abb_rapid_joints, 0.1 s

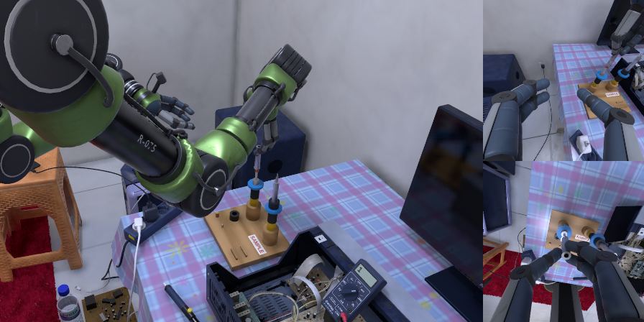R joints -17 32 78 38 -98 113, 627 14 245, -1 -3 -100, 7 -100 3, 3, tips 0 -10 146, 12 10 147, -12 9 147. L joints 24 -2 108 70 -102 32, 559 217 250, 76 -41 -50, -48 -88 0, 41, tips 0 30 146, 12 -29 146, -12 -29 147. Torso joints 504. Base. Camera 14 -601 800, 55 61 -57, 76 -65 5
T_ROB_R: MoveAbsJ [-17.4,32.4,78.4,37.6,-98.1,113.2], vmax, fine, tool0;
T_ROB_R: g_MoveTo 2.5;
T_ROB_R: Set_thumb [0.0,-9.8,145.8];
T_ROB_R: Set_index [11.5,10.4,146.7];
T_ROB_R: Set_middle [-11.5,9.2,146.8];
T_ROB_L: MoveAbsJ [24.4,-2.1,107.7,69.9,-101.9,32.0], vmax, fine, tool0;
T_ROB_L: g_MoveTo 41.3;
T_ROB_L: Set_thumb [0.0,29.6,145.5];
T_ROB_L: Set_index [11.5,-29.0,146.5];
T_ROB_L: Set_middle [-11.5,-28.6,146.6];
Set_torso [504.0];
Set_base [0.0,0.0,0.0];

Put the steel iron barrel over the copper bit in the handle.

T_ROB_R: MoveAbsJ [-17.5,31.4,76.0,37.3,-95.4,111.1], vmax, fine, tool0;
T_ROB_R: g_MoveTo 0.1;
T_ROB_R: Set_thumb [0.0,-6.5,144.6];
T_ROB_R: Set_index [11.5,5.8,145.0];
T_ROB_R: Set_middle [-11.5,6.8,146.1];
T_ROB_L: g_MoveTo 41.5;
T_ROB_L: Set_thumb [0.0,29.6,145.2];
T_ROB_L: Set_index [11.5,-29.2,146.5];
T_ROB_L: Set_middle [-11.5,-28.9,146.7];
Set_base [0.1,0.1,0.0];
